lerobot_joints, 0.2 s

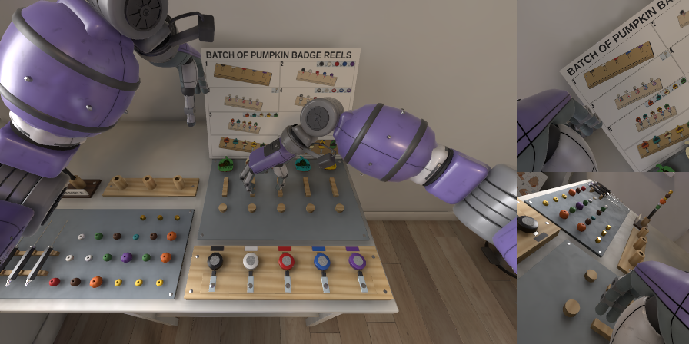R joints 89 32 -69 92 89 -66 -41, 491 -17 45, -1 -1 -100, -2 100 -1, 52, tips 14 13 125, 24 80 125, 6 80 126, -10 40 66. L joints 91 28 -37 109 39 -109 44, 563 125 236, -1 0 -100, -100 0 1, 96, tips 15 12 123, 21 -106 124, 4 -106 125, -13 -107 122. Torso joints 387. Base. Head 0 50. Camera 177 0 476, 64 0 -77, 0 -100 0
{"right_j1.pos": 89.4, "right_j2.pos": 32.4, "right_j3.pos": -69.1, "right_j4.pos": 91.9, "right_j5.pos": 88.9, "right_j6.pos": -65.8, "right_j7.pos": -41.4, "right_grip.pos": 54, "right_thumb_x.pos": 14.5, "right_thumb_y.pos": 13.0, "right_thumb_z.pos": 124.8, "right_index_x.pos": 23.9, "right_index_y.pos": 80.0, "right_index_z.pos": 125.4, "right_middle_x.pos": 6.5, "right_middle_y.pos": 80.1, "right_middle_z.pos": 125.6, "right_ring_x.pos": -9.9, "right_ring_y.pos": 40.2, "right_ring_z.pos": 65.9, "left_j1.pos": 90.5, "left_j2.pos": 27.8, "left_j3.pos": -37.3, "left_j4.pos": 109.2, "left_j5.pos": 38.6, "left_j6.pos": -109.3, "left_j7.pos": 44.4, "left_grip.pos": 100, "left_thumb_x.pos": 15.1, "left_thumb_y.pos": 12.0, "left_thumb_z.pos": 123.1, "left_index_x.pos": 21.1, "left_index_y.pos": -105.7, "left_index_z.pos": 124.2, "left_middle_x.pos": 4.0, "left_middle_y.pos": -106.2, "left_middle_z.pos": 125.3, "left_ring_x.pos": -12.5, "left_ring_y.pos": -106.9, "left_ring_z.pos": 121.6, "t1.pos": 387.4, "forward.pos": 0.0, "left.pos": 0.0, "turn_left.pos": 0.0, "pan.pos": 0.0, "tilt.pos": 50.0}

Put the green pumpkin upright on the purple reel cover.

{"right_j1.pos": 92.2, "right_j2.pos": 22.3, "right_j3.pos": -69.4, "right_j4.pos": 78.3, "right_j5.pos": 88.9, "right_j6.pos": -66.2, "right_j7.pos": -45.4, "right_grip.pos": 54, "right_thumb_x.pos": 14.6, "right_thumb_y.pos": 12.9, "right_thumb_z.pos": 124.8, "right_index_x.pos": 23.8, "right_index_y.pos": 80.4, "right_index_z.pos": 125.4, "right_middle_x.pos": 6.4, "right_middle_y.pos": 80.1, "right_middle_z.pos": 125.5, "right_ring_x.pos": -10.0, "right_ring_y.pos": 40.6, "right_ring_z.pos": 65.3, "left_j1.pos": 90.6, "left_j2.pos": 27.8, "left_j3.pos": -37.2, "left_j4.pos": 109.2, "left_j5.pos": 38.7, "left_j6.pos": -109.4, "left_j7.pos": 44.4, "left_grip.pos": 100, "left_thumb_x.pos": 15.1, "left_thumb_y.pos": 12.0, "left_thumb_z.pos": 123.1, "left_index_x.pos": 21.1, "left_index_y.pos": -105.7, "left_index_z.pos": 124.2, "left_middle_x.pos": 4.0, "left_middle_y.pos": -106.2, "left_middle_z.pos": 125.3, "left_ring_x.pos": -12.5, "left_ring_y.pos": -106.9, "left_ring_z.pos": 121.5, "t1.pos": 386.7, "forward.pos": 0.0, "left.pos": 0.0, "turn_left.pos": 0.0, "pan.pos": 0.0, "tilt.pos": 50.0}
